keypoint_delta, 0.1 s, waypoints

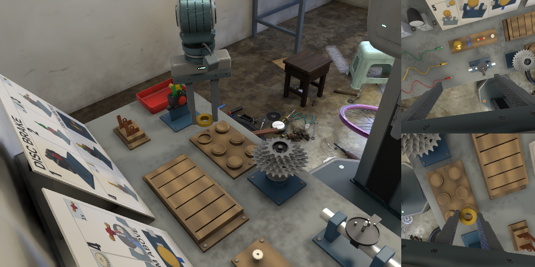R -32 503 639, -1 100 0, -99 -1 -15, 42. L 254 267 236, 0 100 0, -50 0 87, 128. Base. Camera 1430, -5 66 75, 100 8 0

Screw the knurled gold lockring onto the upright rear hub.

R536454466477500527525500469 L500500499500501501500501501 B500500500
